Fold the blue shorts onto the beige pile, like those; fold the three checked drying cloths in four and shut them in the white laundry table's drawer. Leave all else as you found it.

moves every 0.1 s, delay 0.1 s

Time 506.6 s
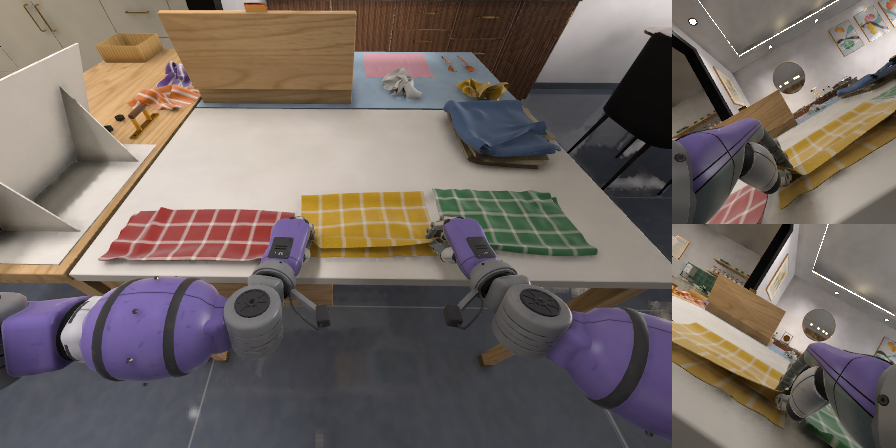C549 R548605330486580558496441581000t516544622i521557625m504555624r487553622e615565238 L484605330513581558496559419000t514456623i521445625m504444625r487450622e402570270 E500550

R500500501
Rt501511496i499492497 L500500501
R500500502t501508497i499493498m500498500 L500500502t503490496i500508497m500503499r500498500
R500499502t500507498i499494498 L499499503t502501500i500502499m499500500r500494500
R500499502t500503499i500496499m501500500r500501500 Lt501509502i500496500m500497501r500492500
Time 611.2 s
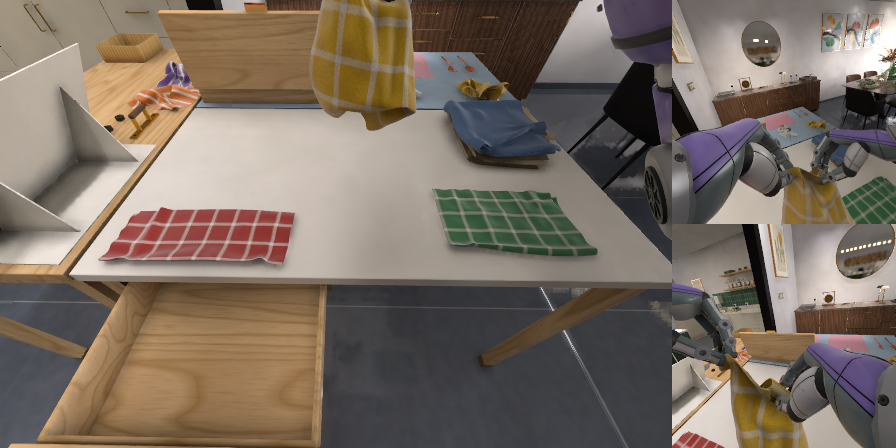C550 R515513355433574501494493600001t514542622i521557625m504558625r487553621e584536294 L495495352548588503487511401000t516457622i521444626m504446624r487449622e415488284 E500550

Rt501497501i500499500m500501500r500505500
R501501500500500501500t501490502i500504500m500505500r500509500
R502500500t500491501i500503500m500503500r500507500
R502500500500500501500t500489501i500507500m500506500r500508500
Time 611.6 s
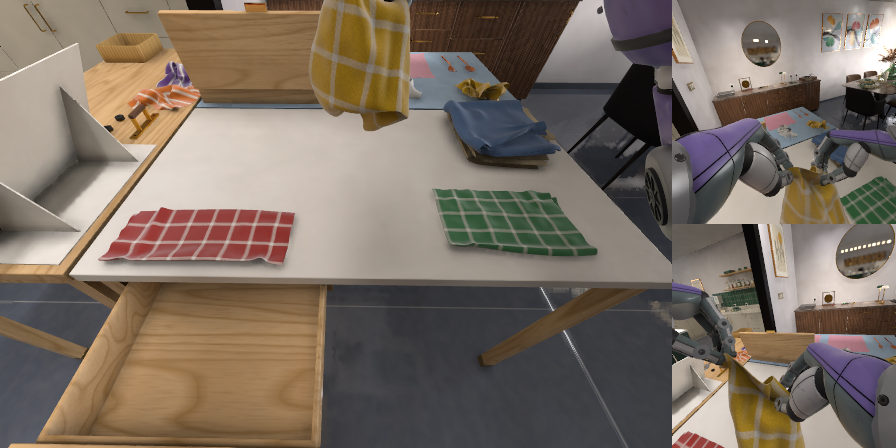C550 R515513355433574502495493600005t515539623i521558625m504559625r487557621e584536294 L495495352548588503487511401000t516457622i521444626m504446624r487449622e415488284 E500550

R502500500t500496500i500503500m500502500r500503500
R503500500500500501500t500494500i500506500m500506500r500506500
R504500500t500498500i500503500m500503500r500503500
R505500499499500501500t500494500i500506500m500506500r500506500
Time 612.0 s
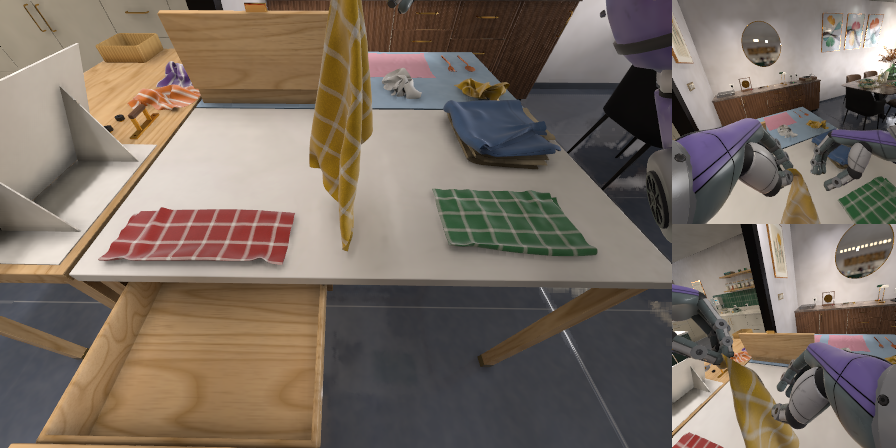C550 R516513355432573502495493600019t515530624i521564625m504564625r487564621e585537294 L495495352548588503487511401000t516457622i521444626m504446624r487449622e415488284 E500550

R507500498499500502500t500497500i500502500m500502500r500502500
R510500498499501503500t500494500i500506500m500506500r500506500
R513501498499501503500t500497500i500503500m500503500r500503500
R518501497499501503500t500494500i500506500m500506500r500506500e514503490
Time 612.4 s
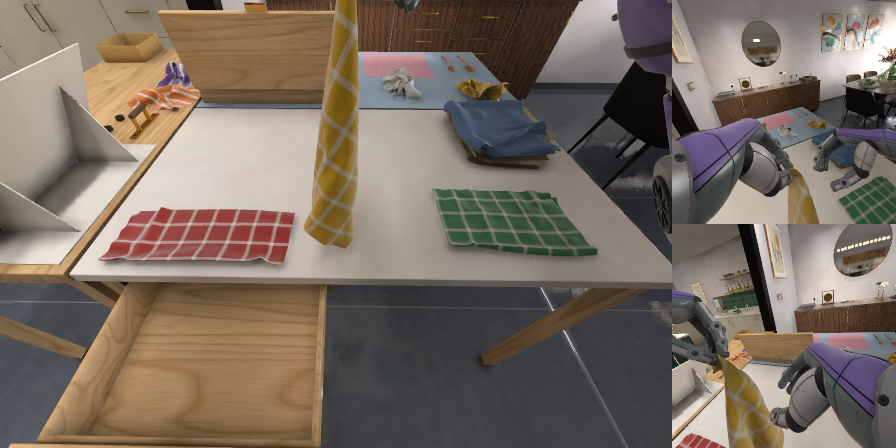C550 R519513354430571501495494600029t515525624i521569625m504569625r487569621e587538292 L495495352548588503487511401000t516457622i521444626m504446624r487449622e415488284 E500550

R524503495498501504500
R529508495498502505500
R531512494498502506500t500498500i500502500m500502500r500502500
R532514494498501506500t500497500i500503500m500503500r500503500
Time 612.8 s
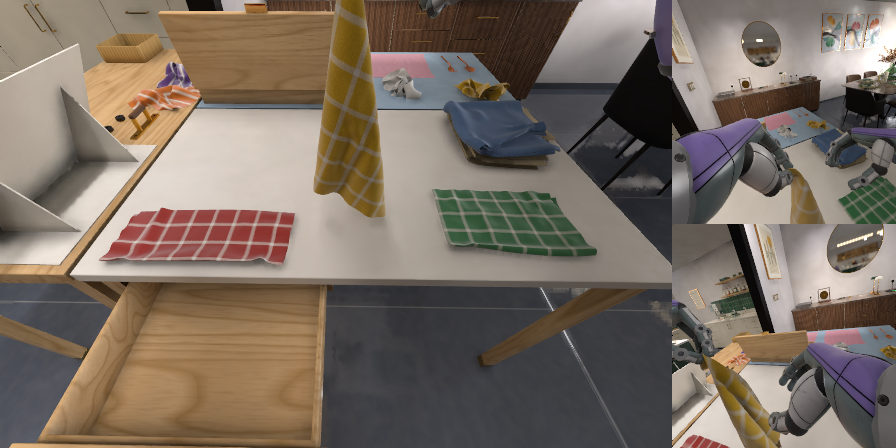C549 R528515353426567501498496600040t515519624i521574625m504575625r487575621e594541287 L495495353548588503487511401000t516457622i521444626m504446624r487449622e415488284 E500550

R531515494499501506500
R530518495499501506500
R529520495499500507500
R528524496498500507500
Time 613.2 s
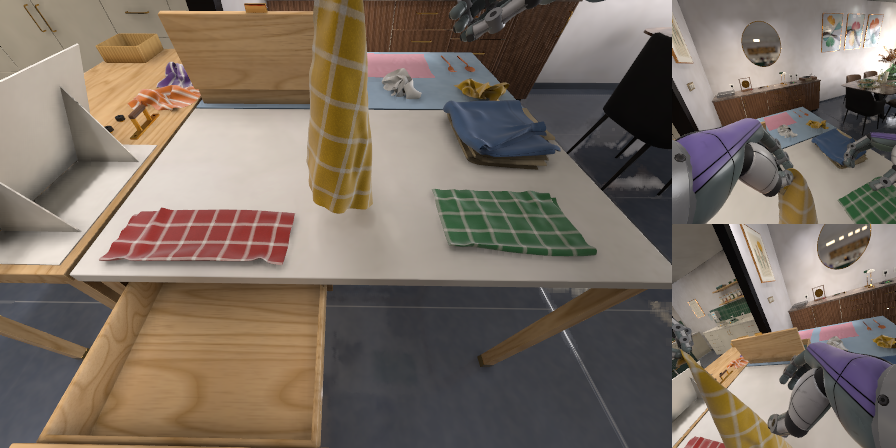C550 R541521350420560502500497600046t515517624i521577625m504577625r487578621e601548278 L495495353548588503487511401000t516457622i521444626m504446624r487449622e415488284 E500550

R526526496498500506500
R523528497499500505500
R521528497499500505500t500498500i500502500m500501500r500502500
R517527497499500505500
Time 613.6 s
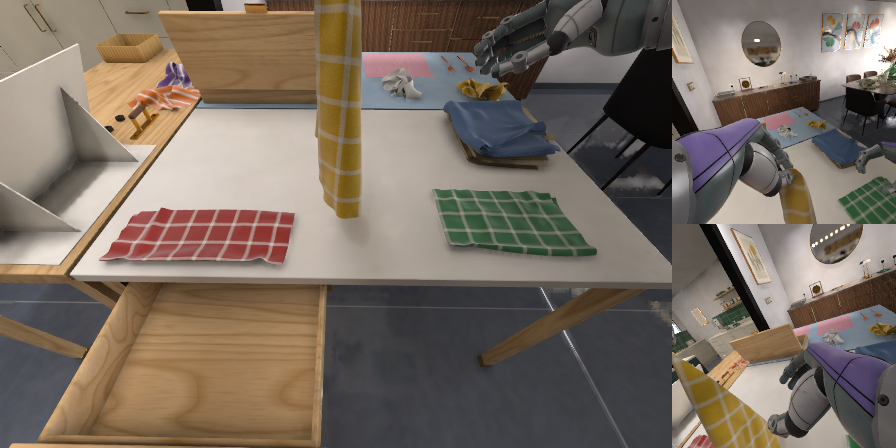C550 R551531349415553501500499600046t515517624i521577625m504577625r487578621e606556269 L495495353548588503487511401000t516457622i521444626m504446624r487449622e415488284 E500550

R513523498500500504500i500501500
R509519499
R506513499500500502500
R503507499
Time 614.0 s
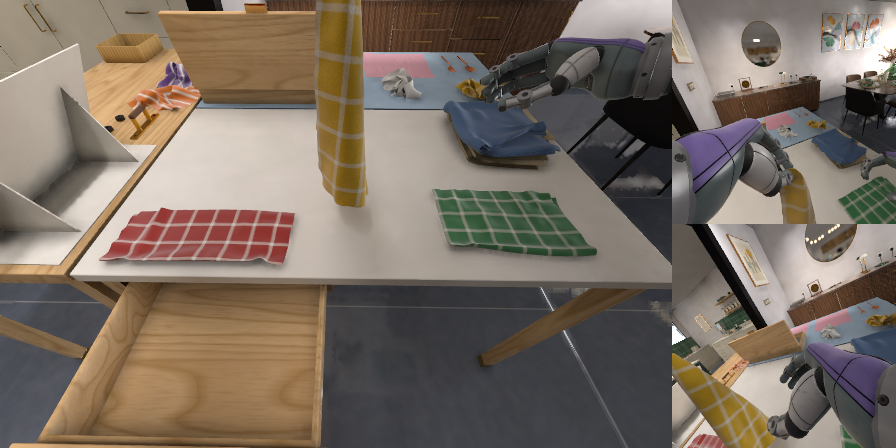C550 R557540348412548501500499600049t515515624i521579625m504578625r487580621e607562262 L495495353548588503487511401000t516457622i521444626m504446624r487449622e415488284 E500550

hold
hold
hold
hold
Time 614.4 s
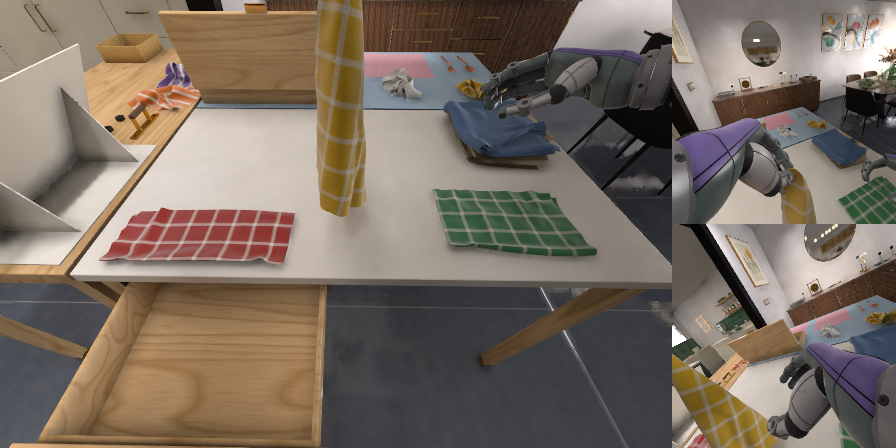C550 R558542348412547500500500600049t515515624i521579625m504578625r487580621e607563261 L495495353548588503487511401000t516457622i521444626m504446624r487449622e415488284 E500550

hold
hold
hold
hold
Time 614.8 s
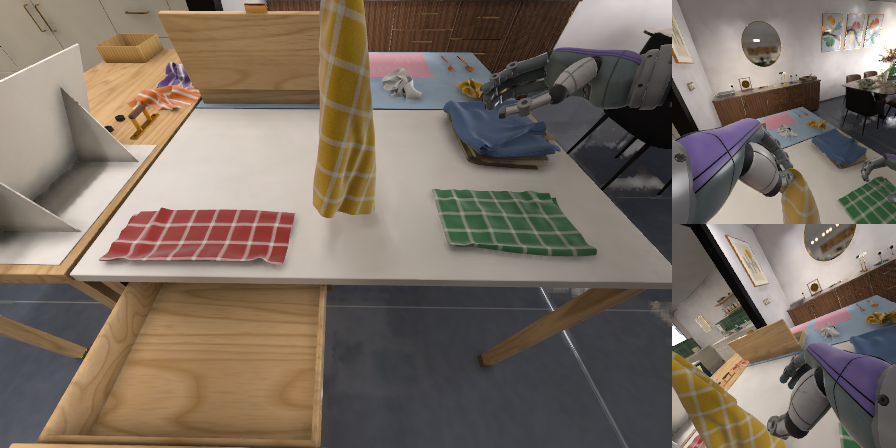C550 R558542348412547500500500600049t515515624i521579625m504578625r487580621e607563261 L495495353548588503487511401000t516457622i521444626m504446624r487449622e415488284 E500550

hold
hold
hold
hold
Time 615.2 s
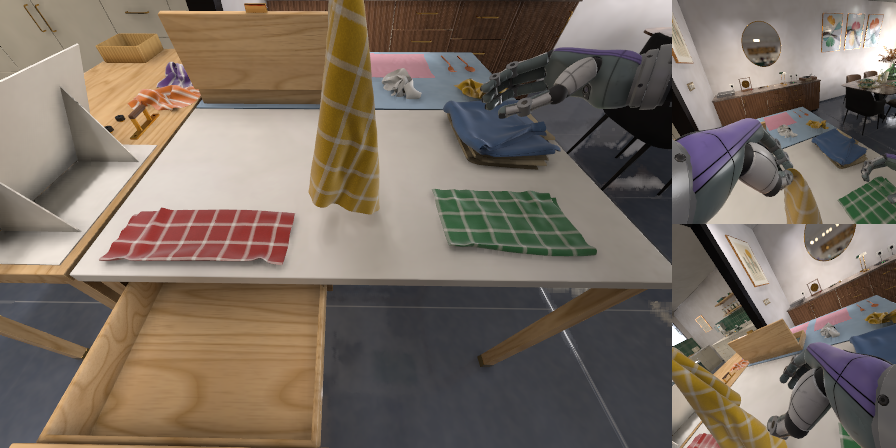C550 R558542348412547500500500600049t515515624i521579625m504578625r487580621e607563261 L495495353548588503487511401000t516457622i521444626m504446624r487449622e415488284 E500550

hold
hold
hold
hold
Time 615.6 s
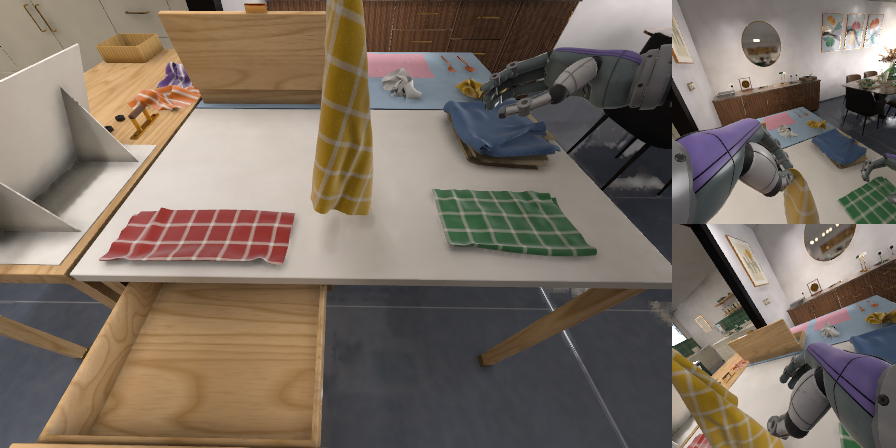C550 R558542348412547500500500600049t515515624i521579625m504578625r487580621e607563261 L495495353548588503487511401000t516457622i521444626m504446624r487449622e415488284 E500550

hold
hold
hold
hold
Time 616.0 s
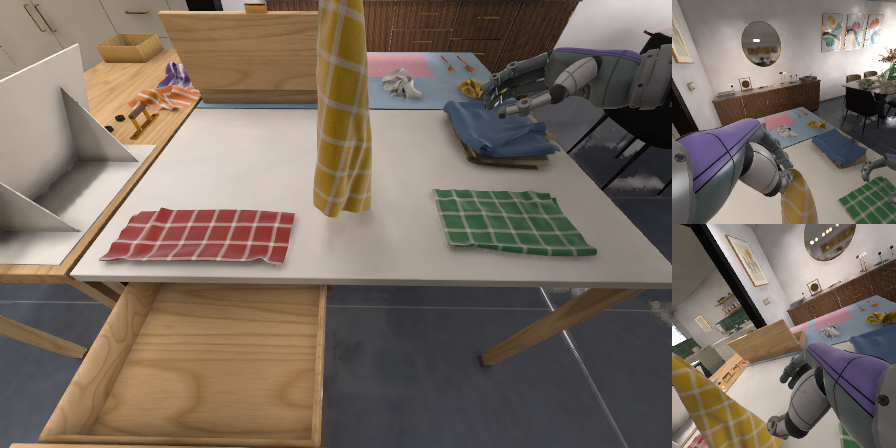C550 R558542348412547500500500600049t515515624i521579625m504578625r487580621e607563261 L495495353548588503487511401000t516457622i521444626m504446624r487449622e415488284 E500550

hold
hold
hold
hold
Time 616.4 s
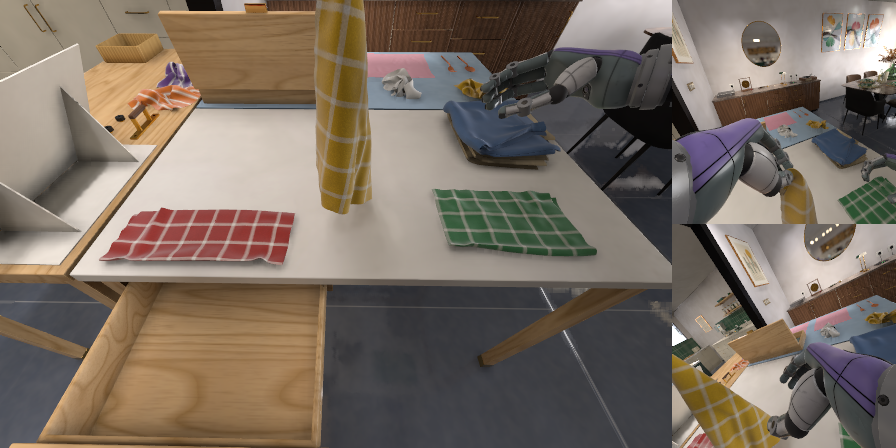C550 R558542348412547500500500600049t515515624i521579625m504578625r487580621e607563261 L495495353548588503487511401000t516457622i521444626m504446624r487449622e415488284 E500550

hold
hold
hold
hold
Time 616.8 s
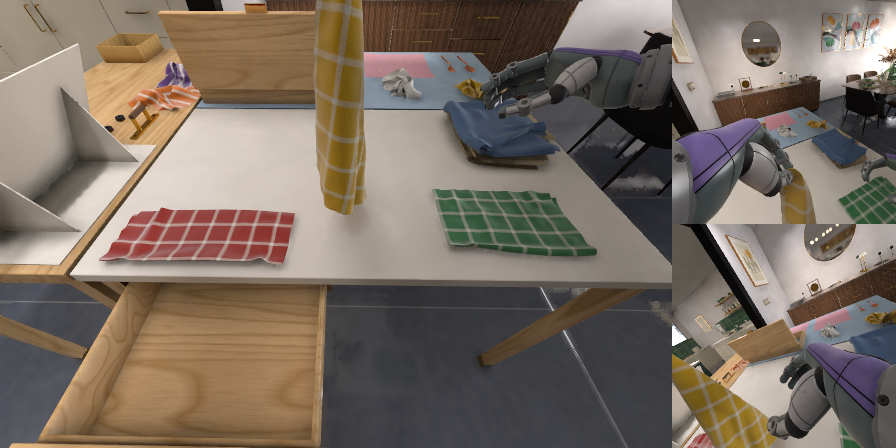C550 R558542348412547500500500600049t515515624i521579625m504578625r487580621e607563261 L495495353548588503487511401000t516457622i521444626m504446624r487449622e415488284 E500550

hold
hold
hold
hold
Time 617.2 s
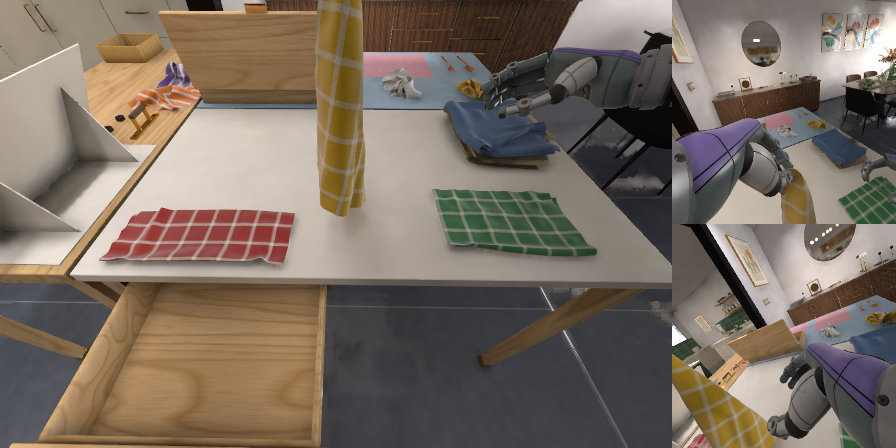C550 R558542348412547500500500600049t515515624i521579625m504578625r487580621e607563261 L495495353548588503487511401000t516457622i521444626m504446624r487449622e415488284 E500550

hold
hold
hold
hold
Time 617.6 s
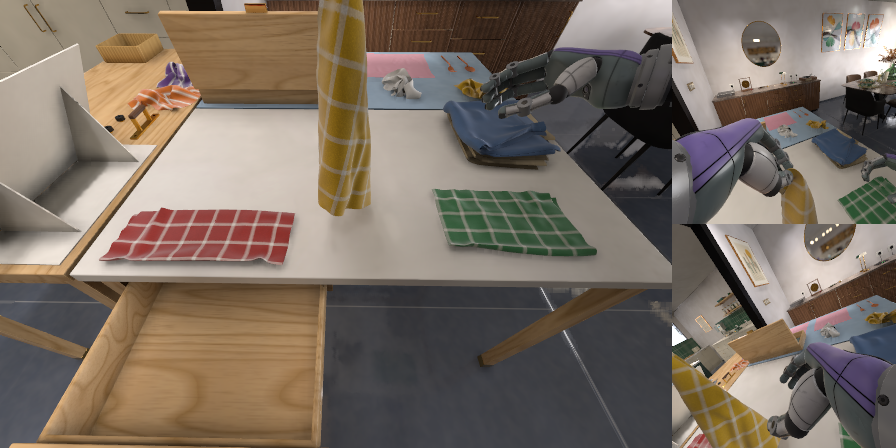C550 R558542348412547500500500600049t515515624i521579625m504578625r487580621e607563261 L495495353548588503487511401000t516457622i521444626m504446624r487449622e415488284 E500550

hold
hold
hold
hold
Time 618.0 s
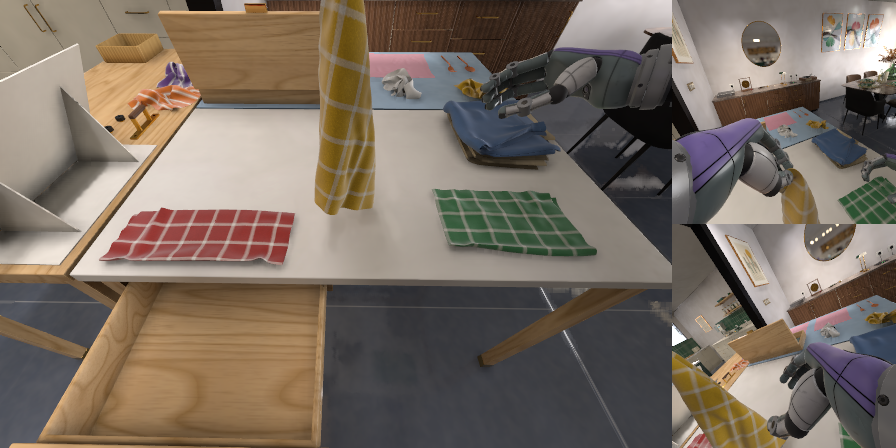C550 R558542348412547500500500600049t515515624i521579625m504578625r487580621e607563261 L495495353548588503487511401000t516457622i521444626m504446624r487449622e415488284 E500550

hold
hold
hold
hold
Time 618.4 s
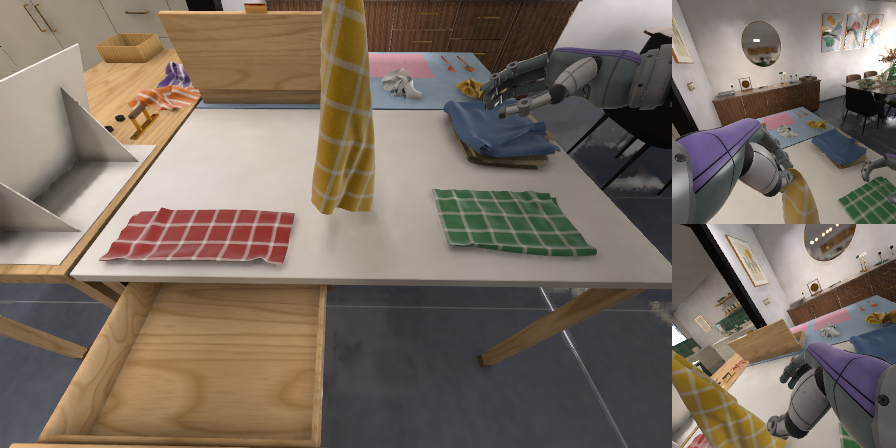C550 R558542348412547500500500600049t515515624i521579625m504578625r487580621e607563261 L495495353548588503487511401000t516457622i521444626m504446624r487449622e415488284 E500550

hold
hold
hold
hold
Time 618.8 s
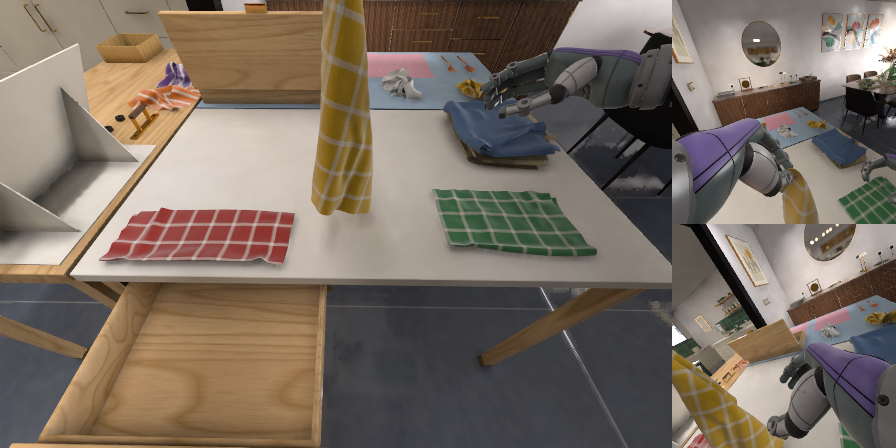C550 R558542348412547500500500600049t515515624i521579625m504578625r487580621e607563261 L495495353548588503487511401000t516457622i521444626m504446624r487449622e415488284 E500550

hold
hold
hold
hold
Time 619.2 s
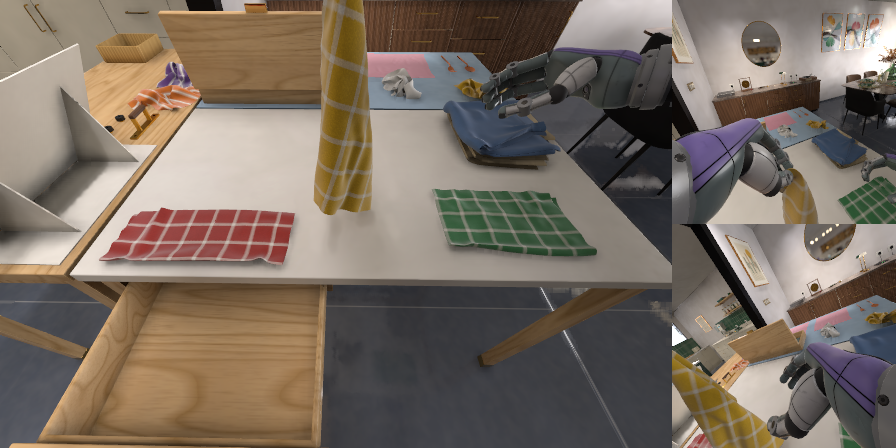C550 R558542348412547500500500600049t515515624i521579625m504578625r487580621e607563261 L495495353548588503487511401000t516457622i521444626m504446624r487449622e415488284 E500550

hold
hold
hold
hold
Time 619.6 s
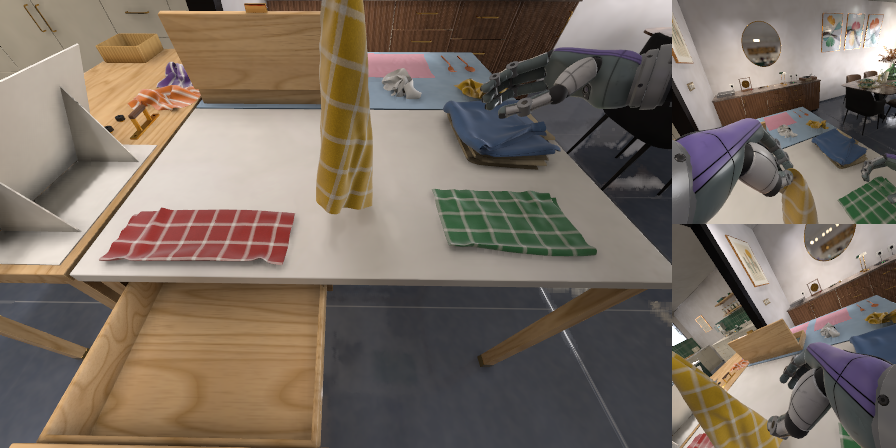C550 R558542348412547500500500600049t515515624i521579625m504578625r487580621e607563261 L495495353548588503487511401000t516457622i521444626m504446624r487449622e415488284 E500550

hold
hold
hold
hold
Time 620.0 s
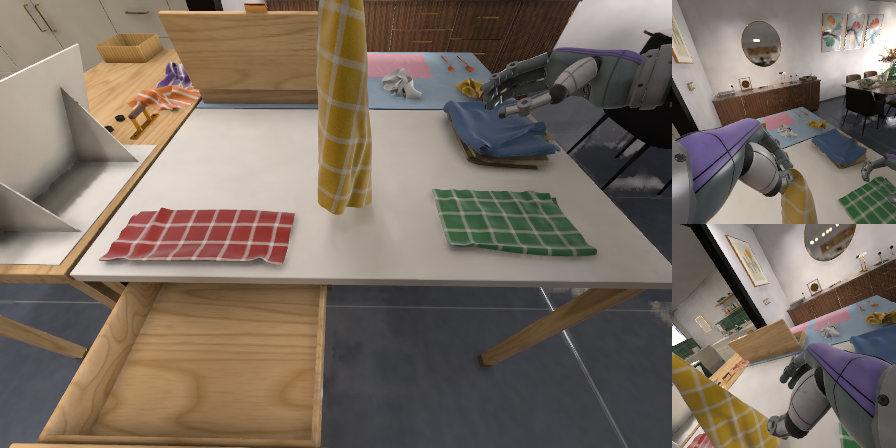C550 R558542348412547500500500600049t515515624i521579625m504578625r487580621e607563261 L495495353548588503487511401000t516457622i521444626m504446624r487449622e415488284 E500550

hold
hold
hold
hold
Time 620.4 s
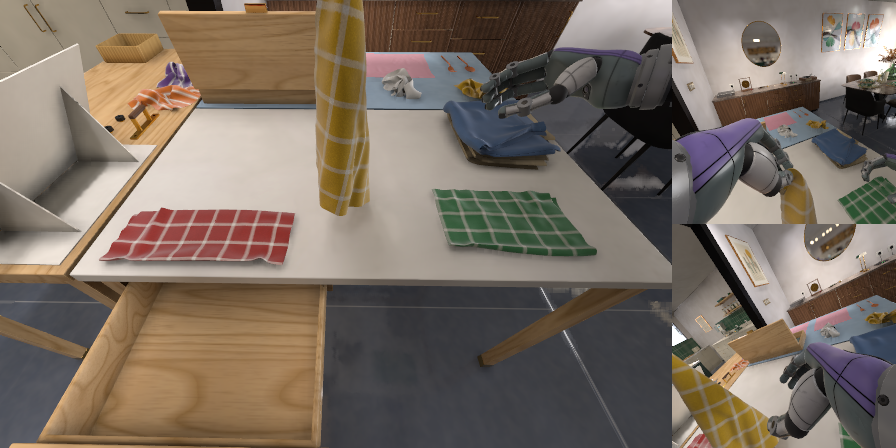C550 R558542348412547500500500600049t515515624i521579625m504578625r487580621e607563261 L495495353548588503487511401000t516457622i521444626m504446624r487449622e415488284 E500550

hold
hold
hold
hold
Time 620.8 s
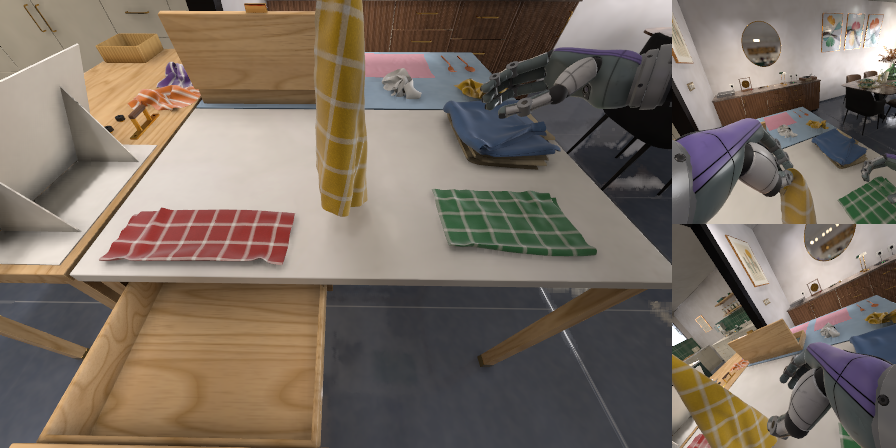C550 R558542348412547500500500600049t515515624i521579625m504578625r487580621e607563261 L495495353548588503487511401000t516457622i521444626m504446624r487449622e415488284 E500550

hold
hold
hold
hold
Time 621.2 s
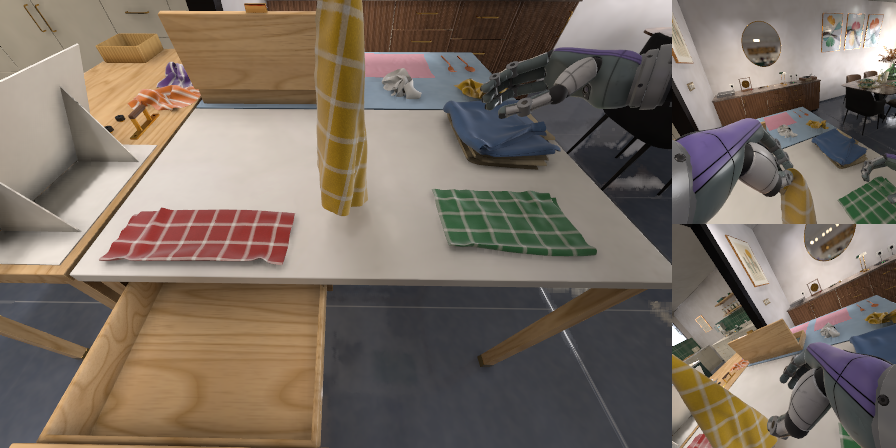C550 R558542348412547500500500600049t515515624i521579625m504578625r487580621e607563261 L495495353548588503487511401000t516457622i521444626m504446624r487449622e415488284 E500550

hold
hold
hold
hold
